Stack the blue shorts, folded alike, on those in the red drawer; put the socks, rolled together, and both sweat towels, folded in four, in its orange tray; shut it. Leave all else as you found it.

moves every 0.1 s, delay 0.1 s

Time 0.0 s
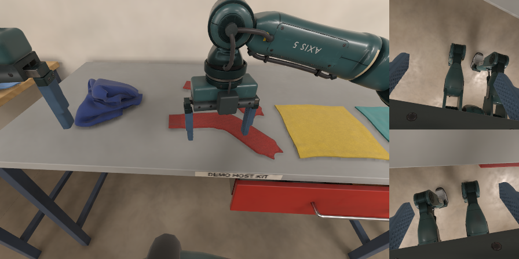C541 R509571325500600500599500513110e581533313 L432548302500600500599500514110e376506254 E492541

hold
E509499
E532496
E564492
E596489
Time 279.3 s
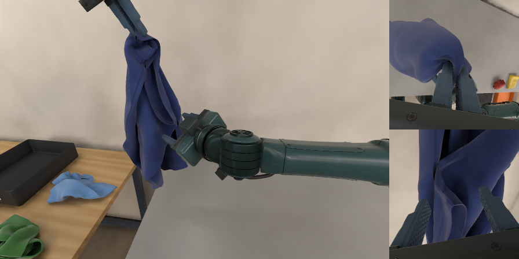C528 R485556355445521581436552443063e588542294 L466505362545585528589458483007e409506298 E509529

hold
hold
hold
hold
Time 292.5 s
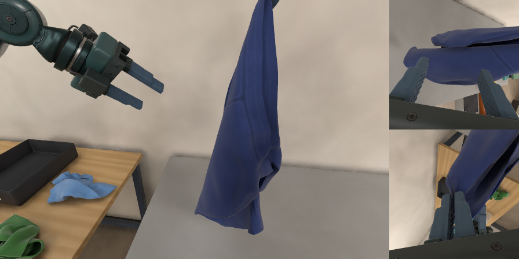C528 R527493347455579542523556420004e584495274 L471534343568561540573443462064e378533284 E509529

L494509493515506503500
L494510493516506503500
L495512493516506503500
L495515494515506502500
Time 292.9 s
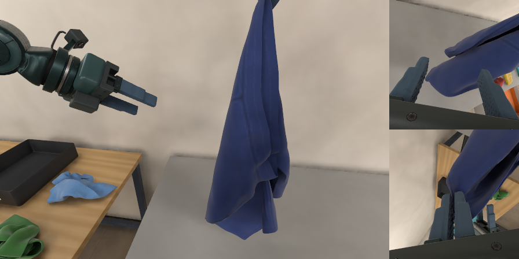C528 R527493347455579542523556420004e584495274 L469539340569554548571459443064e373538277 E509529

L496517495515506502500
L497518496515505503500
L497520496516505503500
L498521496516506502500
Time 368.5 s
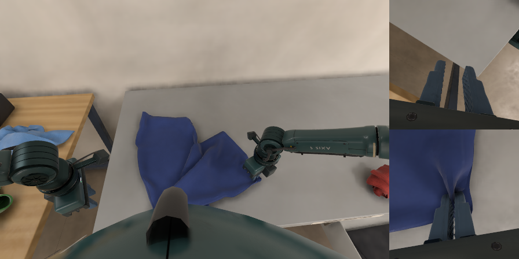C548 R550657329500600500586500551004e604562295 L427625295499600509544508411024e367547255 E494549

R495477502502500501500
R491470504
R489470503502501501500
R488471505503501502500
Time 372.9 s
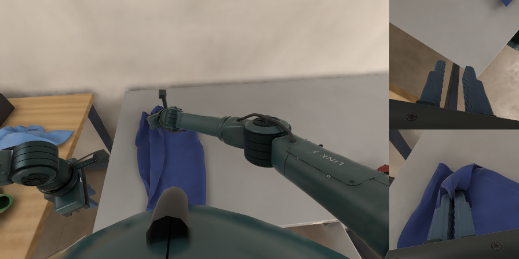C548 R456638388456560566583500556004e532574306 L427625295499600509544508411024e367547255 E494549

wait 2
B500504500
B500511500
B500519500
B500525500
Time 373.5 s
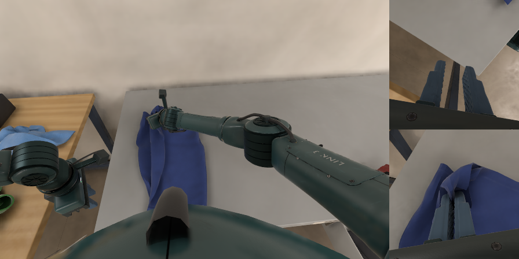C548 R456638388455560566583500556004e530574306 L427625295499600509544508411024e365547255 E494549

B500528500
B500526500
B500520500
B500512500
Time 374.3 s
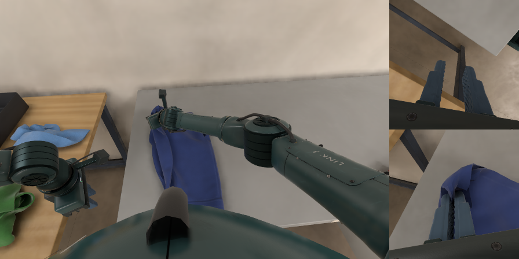C548 R456638388456560566583500556004e532574306 L427625295499600509544508411024e367547255 E494549

hold
hold
hold
R500500500497504505500
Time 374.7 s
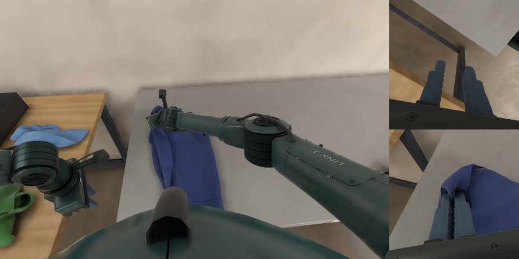C548 R456638388456560566583500556004e532574306 L427625295499600509544508411024e367547255 E494549

R500500499493509510500
R500500499492511512500
R500500499493511512500
R500500500493510512500
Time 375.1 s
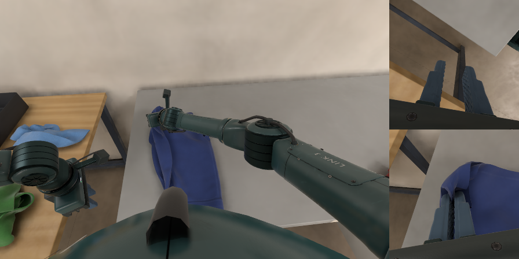C548 R456638388456560566589519542004e533577305 L427625295499600509544508411024e367547255 E494549

R500500500492510512500
R500500499492510511500
R500500499493511511500
R500499500493511512500
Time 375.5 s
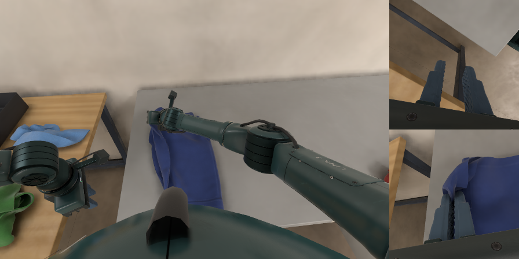C548 R456638388456560567589539524004e533579304 L427625295499600509544508411024e367547255 E494549

R500500500492510512500
R501500500492510511500
R500500499493510511500
R500500499493510512500
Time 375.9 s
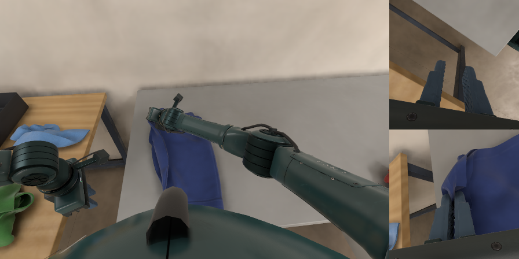C548 R456638387456560566583556504004e533581303 L427625295499600509544508411024e367547255 E494549

R500500500492511512500
R500499501492511511500
R499500500493510511500
R500501499493510512500
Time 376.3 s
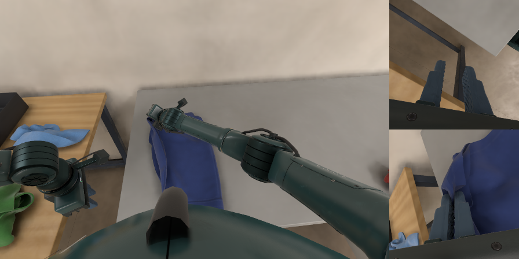C548 R456638387456560566571569484004e533583301 L427625295499600509544508411024e367547255 E494549

R500500499492510512500
R500500500492510511500
R500501500493511511500
R501501500493511512500
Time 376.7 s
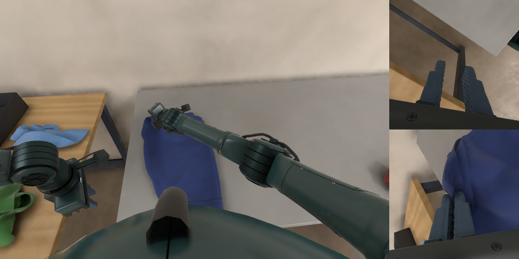C548 R456638387456560566553577465004e532585300 L427625295499600509544508411024e367547255 E494549

R501500500492510512500
R501501500492510511500e500500500
R500501500493510511500
R501501500493511511500e501500500
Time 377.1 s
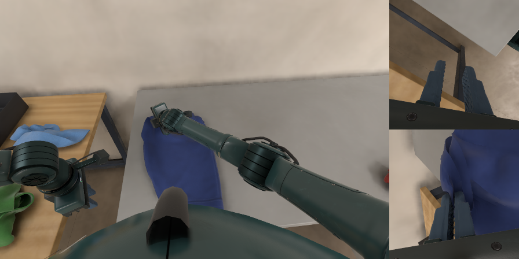C548 R457639387456560566532580449004e532585299 L427625295499600509544508411024e367547255 E494549

R500501499493510511500
R501500501496506507500
R500501500
hold
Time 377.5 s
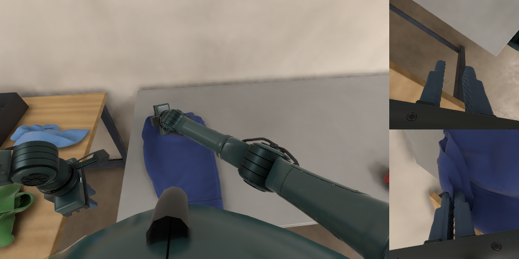C548 R457639387456560567518579441004e532586299 L427625295499600509544508411024e367547255 E494549

hold
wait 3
R501499500
hold
hold
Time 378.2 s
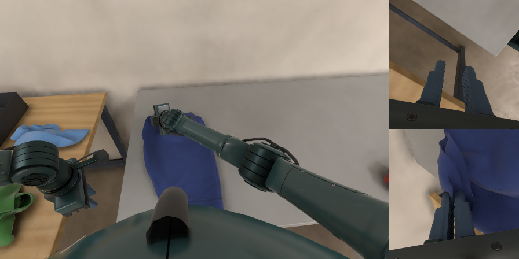C548 R457639387456560567519579441004e532586299 L427625295499600509544508411024e367547255 E494549

hold
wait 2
R500499500500500500540
R500498500500500500540
R500498501500500500540
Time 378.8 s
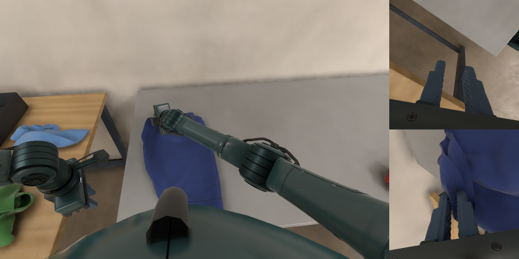C548 R457638387456560567519579441018e533586299 L427625295499600509544508411024e367547255 E494549

hold
hold
hold
hold
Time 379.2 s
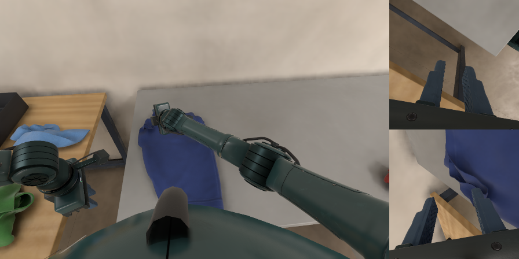C548 R457638387456560567519579441049e532586299 L427625295499600509544508411024e367547255 E494549

hold
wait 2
R505490495e518501505
R509481489e532502508
R512480487e532501506
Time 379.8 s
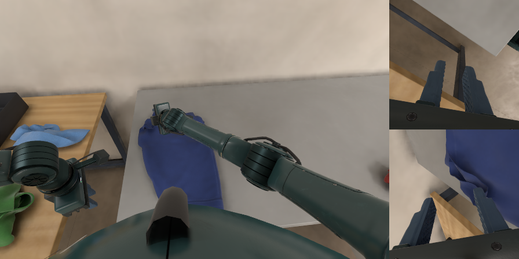C548 R459635386456560567519579442049e540586301 L427625295499600509544508411024e367547255 E494549

R511480487e528501503
R511479487
R510481488
R506488493
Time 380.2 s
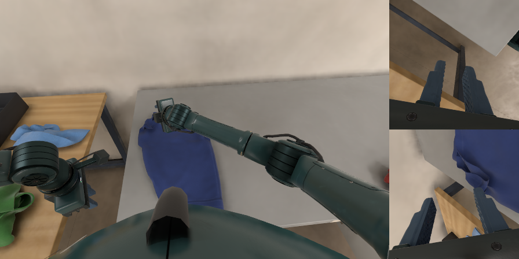C548 R463626380456560567519579442049e551587302 L427625295499600509544508411024e367547255 E494549

R502496498
hold
hold
B496499500
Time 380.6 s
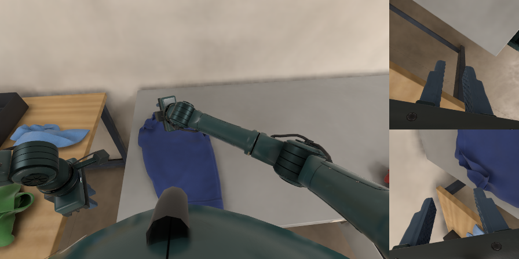C548 R464624379456560567519579441049e552587302 L427625295499600509544508411024e367547255 E494549

B484497500
B468494501
B456492501
B451491501
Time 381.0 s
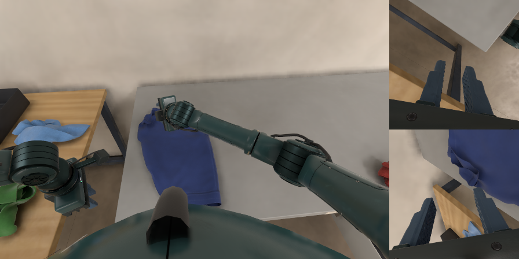C548 R464624379456560567519579441049e552587302 L427625295499600509544508411024e367547255 E494549

B453491501
B462492500
B478496500
hold
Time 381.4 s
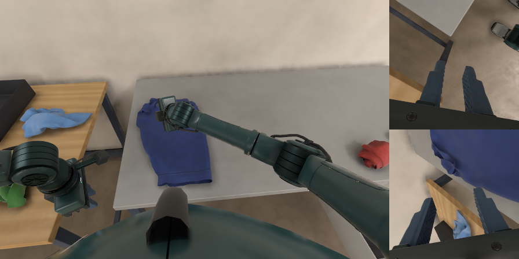C548 R464623379456560567519579442049e551587303 L427625296499600509544509411024e366547256 E494549

hold
hold
hold
hold
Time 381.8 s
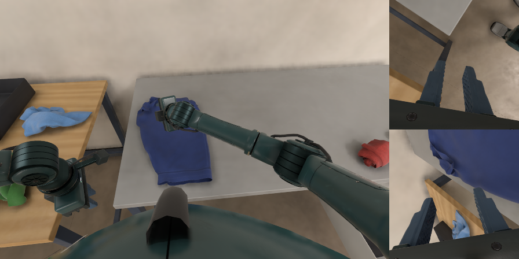C548 R464624379456560567519579441049e552587302 L427625295499600509544508411024e367547255 E494549

hold
hold
hold
hold
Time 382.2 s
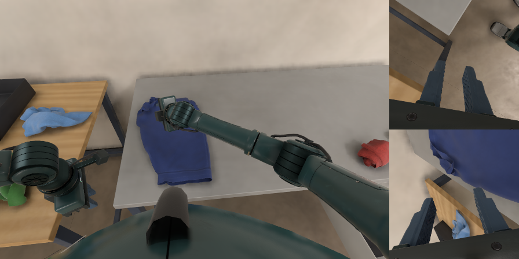C548 R464624379456560567519579441049e552587302 L427625295499600509544508411024e367547255 E494549

hold
R498500499499500501500
R496499497498499503500
R494498495497498504500
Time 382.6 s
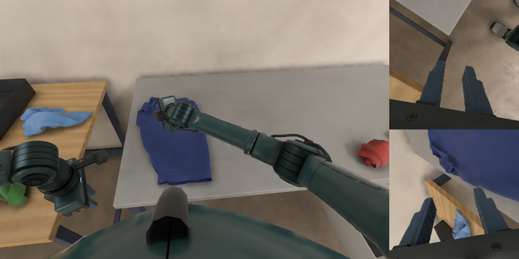C548 R463624378454560565517578440049e552587302 L427625295499600509544508411024e367547255 E494549

R493498494497498505500e503498502
R491496493496498507500e503497503
R489495491494498509500e503497502
R488494490493498511500e504497502
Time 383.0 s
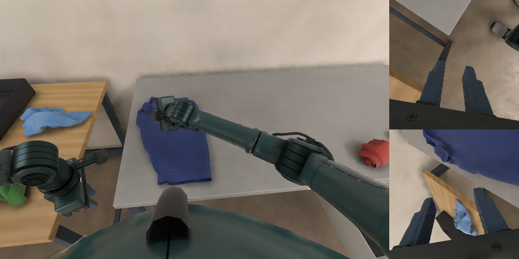C548 R459622375446559560511576436049e553586303 L427625295499600509544508411024e367547255 E494549

R487492488492497512500e504497502
R486490487491497513500e505496503
R485487486490497515500e505495504
R484485485489497516500e505496503
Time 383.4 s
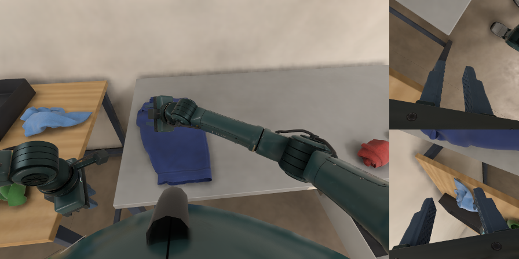C548 R453618369432554550499567426049e555584304 L427625295499600509544508411024e367547255 E494549

R485483485488498517500e505495503
R486481485487499518500e506495503
R487477485486499519500e507494504
R489475486485499520500e507494504
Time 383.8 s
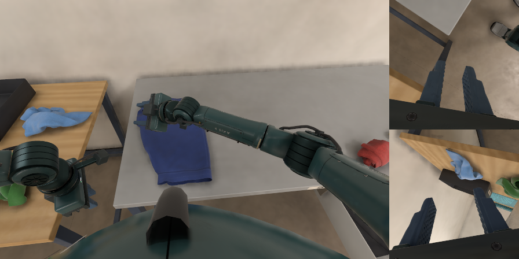C548 R447609362418542538485549414049e557582305 L427625295499600509544508411024e367547255 E494549

R491473488483500520500e508493504
R493471490482502521500e508492504
R496470492481503521500e508492504
R499470495480504521500e509493503
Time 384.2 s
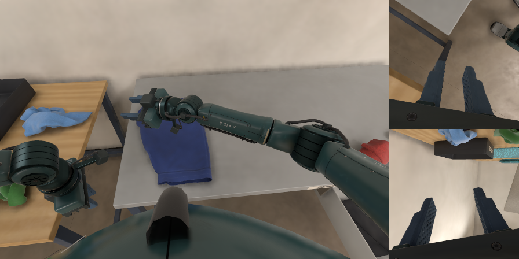C548 R443596358408523532471516406049e561579307 L427625295499600509544508411024e367547255 E494549

R502470500479505521500e508493503
R505472504478506521500e508492503
R509475508477508521500e509492503
R511478510476509520500e509493503
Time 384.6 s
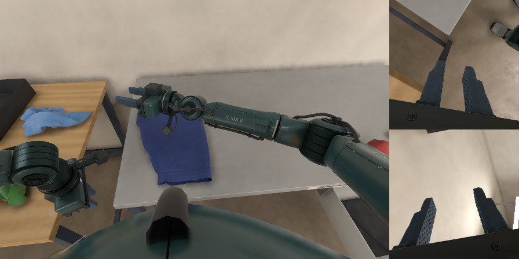C548 R446584359407504537464473411049e565575308 L427625295499600509544508411024e367547255 E494549

R515483515475510519500e509493503
R517488517475512517500e509492502
R520494519474513516500e509492502
R522500520473514515500e509491502
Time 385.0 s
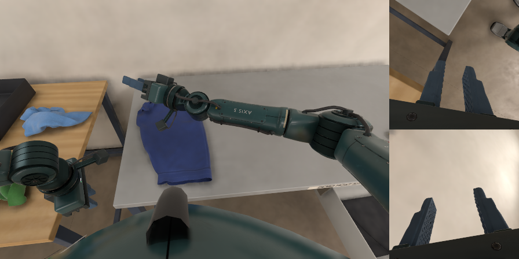C548 R453578367415498553463432437049e569572309 L427625295499600509544508411024e367547255 E494549

R524507520472515513500e510492501
R526513518472516511500e509492501
R527520515472516510500e509491501
R529525512472517508500
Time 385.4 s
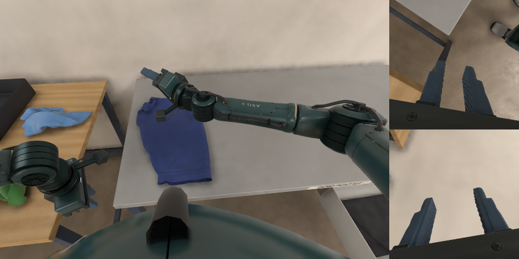C548 R465584375430510570467407481049e573568310 L427625295499600509544508411024e367547255 E494549

R529529508472517506500
R530533503472517504500
R530535497472516503500
R531536492472516501500e509490501
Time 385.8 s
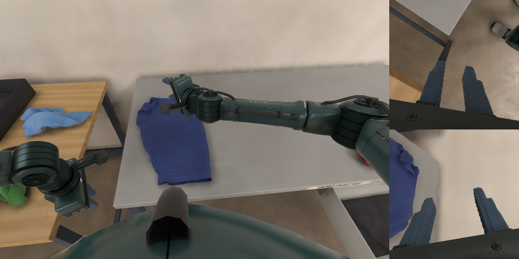C548 R478598376447538576476407529049e577565310 L427625295499600509544508411024e367547255 E494549

R530535486473516499500e507488502
R530534481474515498500e507490501
R529533477475514497500e507492500
R528531473476514496500e506493500
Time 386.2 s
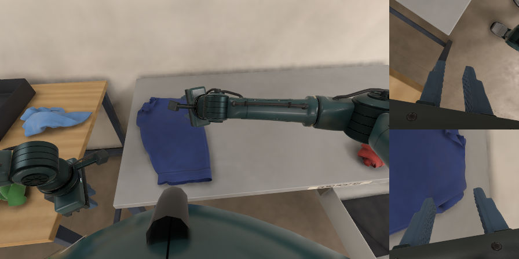C548 R492613368466568565485428567049e580561310 L427625295499600509544508411024e367547255 E494549

R526526470477513496500e506493500
R524523469478511496500e505493500
R523519468479510495500e506494499
R522516468480509494500e503495500
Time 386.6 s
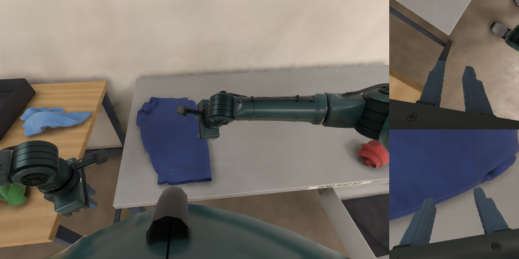C548 R503623355481588544496455589049e583558310 L427625295499600509544508411024e367547255 E494549

R519513467481508495500e503495500
R517510469483507495500e503495500
R516507472485506495500e502496500
R514504474486505496500e503497499
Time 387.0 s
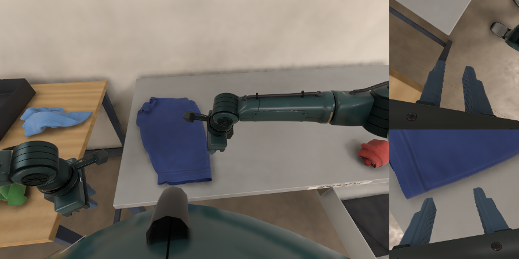C548 R511628341492598521504480598049e585556310 L427625295499600509544508411024e367547255 E494549

R512503476488504496500e503498499
R510502480490503496500e502497500
R508501484492503497500e501498500
R506500487493502498500e501498500
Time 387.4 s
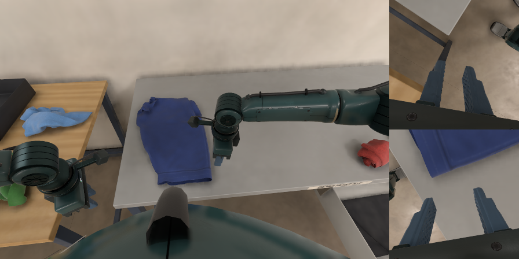C548 R516629332498600505509495599049e586555309 L427625295499600509544508411024e367547255 E494549

R505500490495502498500
R503500494497501499500
hold
hold
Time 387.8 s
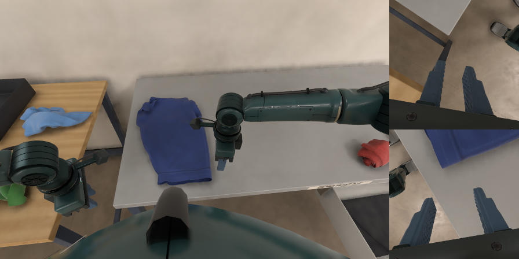C548 R517629329500600500510500599049e587555309 L427625295499600509544508411024e367547255 E494549

hold
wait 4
R498502501500499500500 L513501513499502500526
R497503502500498499500 L526502525498505500500
R497505504500497499500 L530503529497506500500
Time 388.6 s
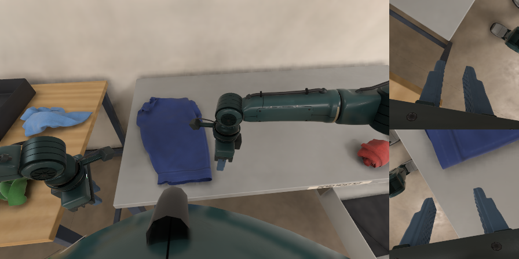C548 R516629329500600500509500600049e586555310 L433626301499600507541507409034e371548264 E494549

R497506503500497500500 L529504527498505500500
R495507502500498500500 L529505525498505500500
R495508503500498500500 L528506523498505500500
R495509503500497500500 L528507522498505500500e526504528
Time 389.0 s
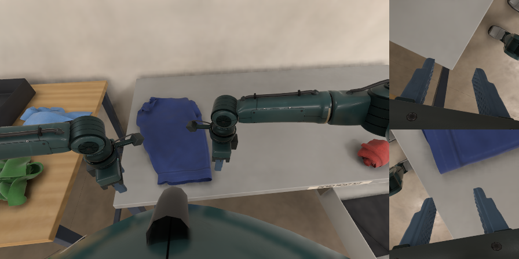C548 R514632331501600500505500600049e583557310 L445628313499600504533504406050e382551279 E494549

R494510503500497500500 L528508521498505499500e526504525
R494510503500497500500 L527509520498506499500
R494511503500497500500 L526511518498506500500
R493512503500497500500 L526513516499505500500
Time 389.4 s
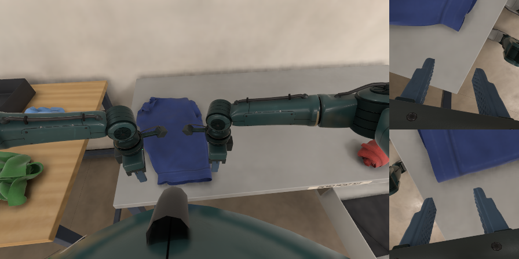C548 R512637332501600500500500600049e579559311 L457632322500600500525500403050e394554290 E494549

R492513503500496500500 L526516515500506500500
R491515503500495500500 L526520514501506500500
R491517504500496500500 L526524513501506500500
R491518504500496501500 L525527512501506499500
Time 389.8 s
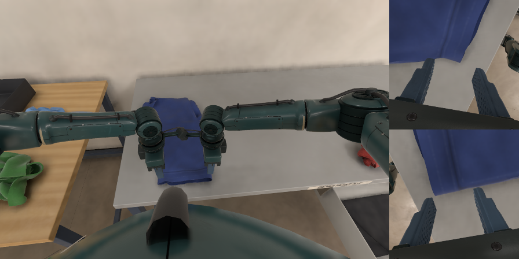C548 R508644333501600499494501600049e574563312 L469641328499600500516500401050e407561296 E494549

R491517503501496501500 L522528510501506499500
R494511502501497500500 L513518506
R497503501 L504505502500501500500
R500500500500500500500
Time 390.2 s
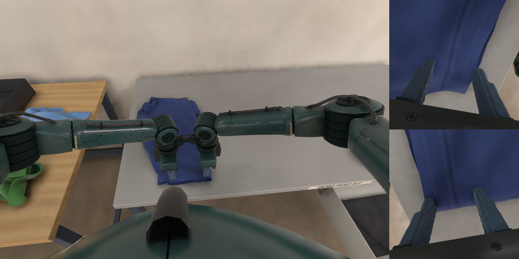C548 R505649334500600500489500599049e571566312 L474649331500600500511500401050e415565297 E494549

hold
hold
hold
R500504501 L499505501
R501509502 L498509501e502501500
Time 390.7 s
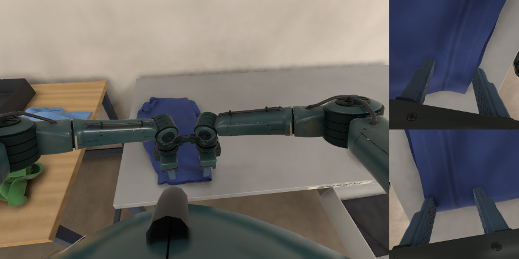C548 R505649334500600500489500599049e570566311 L474649331500600500511500401050e415566297 E494549

R501511502 L497511501501500500500
R501510501 L496510502
R501506501
hold
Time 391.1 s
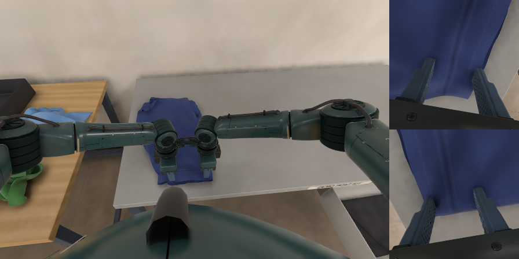C548 R506653335500600500490500599049e570568311 L473653332500600501510501401050e416567297 E494549

R500500500 L500500500
hold
R500501500 L500501500
R500503500 L500504500
R500506499 L500506500499499500500
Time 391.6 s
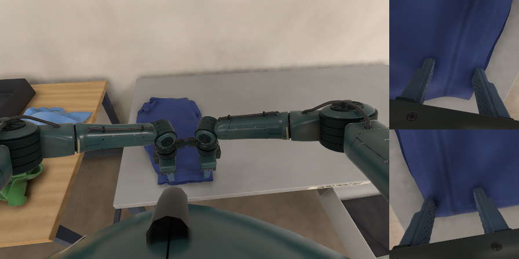C548 R506654335500600500490500599049e569568311 L473655332500600500511500401050e416567297 E494549

R499507499 L500507500
R499507500 L500507500
R500505500500499501500 L500506500
R500504500 L500505500
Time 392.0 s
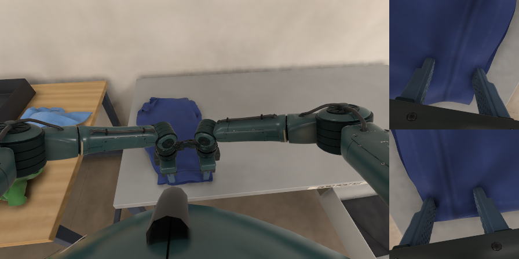C548 R506656336500600500489499599049e569570311 L473657332500600500511500401050e417569297 E494549

L500504500
hold
hold
R501503500
L500503500
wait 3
L500504500
hold
hold
R500503500499500500490 L500504500500500500490
